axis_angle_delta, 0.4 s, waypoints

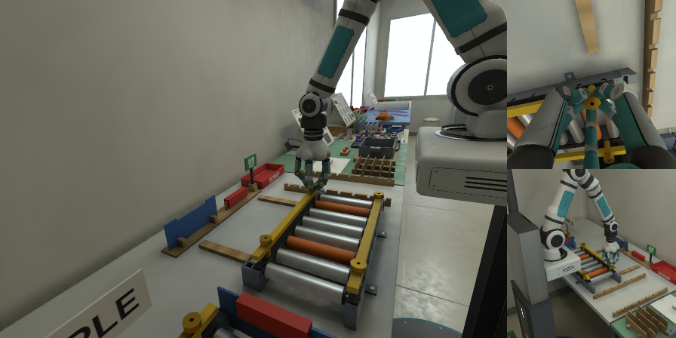R 436 1 104, 0 0 -100, -92 -38 0, 21, tips 0 -17 146, 18 -6 146, 11 16 146, -11 15 147, -17 -5 146. Base. Camera 191 740 421, 51 -80 -31, -85 -51 -8

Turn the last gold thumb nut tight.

position: 0.1 0.0 0.0; rotation: -0.01 0.01 -1.00 8.1; gripper: 0.6; thumb: 0.0 0.7 -0.4; index: -1.0 0.5 -0.6; middle: -0.7 -0.9 -0.6; ring: 0.9 -0.8 -0.6; little: 1.1 0.2 -0.6
base: 0.0 0.0 0.0
